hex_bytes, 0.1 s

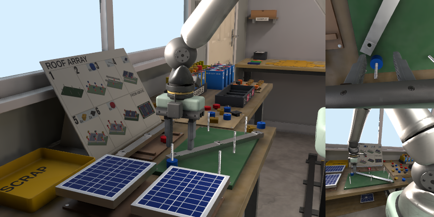R 41 310 827, 0 100 0, 91 0 -41, 46. Base. Camera 1197, 0 26 97, 100 1 0

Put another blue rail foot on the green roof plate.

9328667A9800800800948800800800
